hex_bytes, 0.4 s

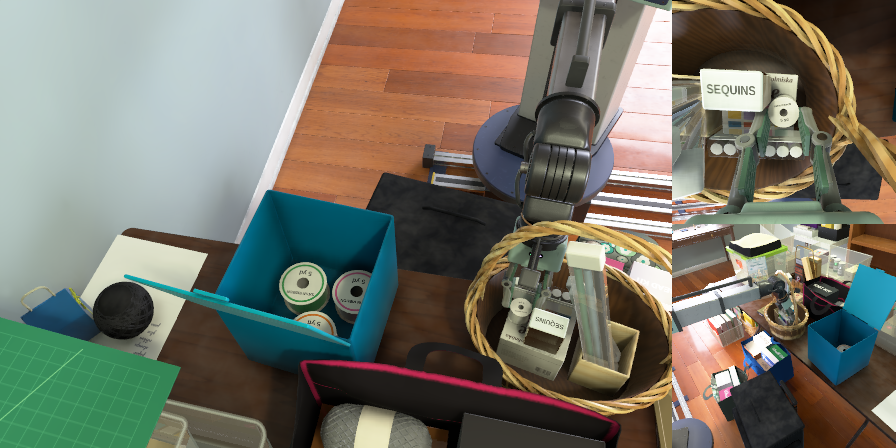R 188 825 407, -11 94 -31, -94 0 34, 31. Base. Camera 966, -10 82 57, 99 12 0

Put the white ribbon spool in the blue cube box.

8188055A27FEA7B800B7C800800800
